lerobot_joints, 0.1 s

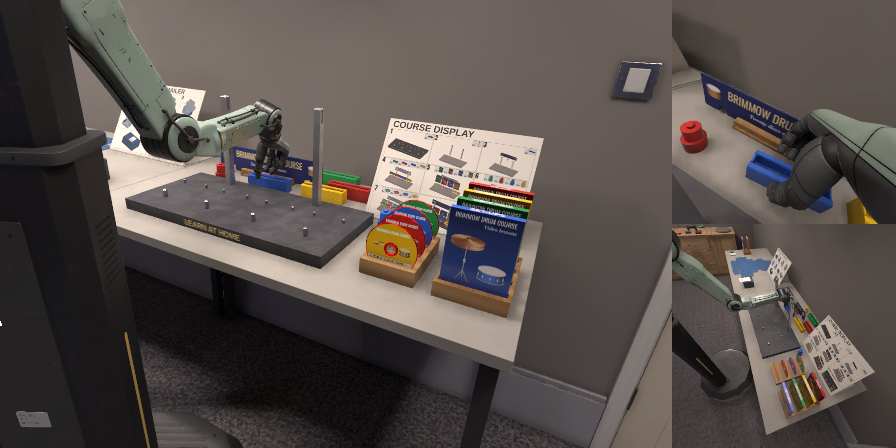R joints 29 25 71 20 -60 -3, 712 -233 51, 13 28 -95, 91 -41 0, 48, tips 19 22 149, 30 89 150, 8 89 150, -14 49 80. Torso joints 689. Base. Camera -652 -425 485, 91 -4 -41, -2 -100 4
{"j1.pos": 28.6, "j2.pos": 25.0, "j3.pos": 71.2, "j4.pos": 19.6, "j5.pos": -60.1, "j6.pos": -2.5, "grip.pos": 41, "thumb_x.pos": 19.5, "thumb_y.pos": 22.3, "thumb_z.pos": 148.6, "index_x.pos": 30.4, "index_y.pos": 88.8, "index_z.pos": 149.9, "middle_x.pos": 8.1, "middle_y.pos": 89.3, "middle_z.pos": 149.6, "ring_x.pos": -13.7, "ring_y.pos": 48.7, "ring_z.pos": 79.7, "t1.pos": 689.4, "forward.pos": 0.0, "left.pos": 0.0, "turn_left.pos": 0.0}

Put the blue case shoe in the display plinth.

{"j1.pos": 28.7, "j2.pos": 24.9, "j3.pos": 68.6, "j4.pos": 20.2, "j5.pos": -57.4, "j6.pos": -3.6, "grip.pos": 35, "thumb_x.pos": 19.5, "thumb_y.pos": 26.2, "thumb_z.pos": 148.6, "index_x.pos": 30.4, "index_y.pos": 83.9, "index_z.pos": 149.9, "middle_x.pos": 8.1, "middle_y.pos": 84.4, "middle_z.pos": 149.6, "ring_x.pos": -13.7, "ring_y.pos": 48.9, "ring_z.pos": 80.1, "t1.pos": 689.5, "forward.pos": -0.1, "left.pos": 0.0, "turn_left.pos": 0.0}
